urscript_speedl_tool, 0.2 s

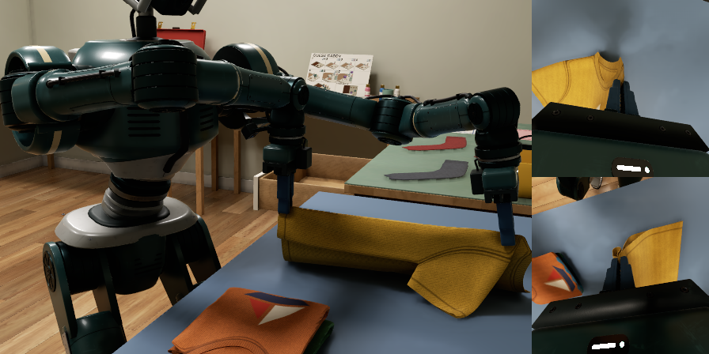R 40 331 1066, 0 100 0, 40 0 92, 4. L 395 331 912, 19 98 -7, -40 1 -92, 4. Base. Camera 1262, 0 25 97, 100 -1 0

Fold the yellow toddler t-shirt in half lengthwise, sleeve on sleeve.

speedl(in_tool([0.000, 0.002, -0.020, 0.00, 0.00, 0.00]), a=5) # right
rq_move(252) # right
speedl(in_tool([0.004, -0.005, -0.023, 0.00, 0.00, 0.00]), a=5) # left
rq_move(253) # left
set_base([0.000, 0.000, 0.00])
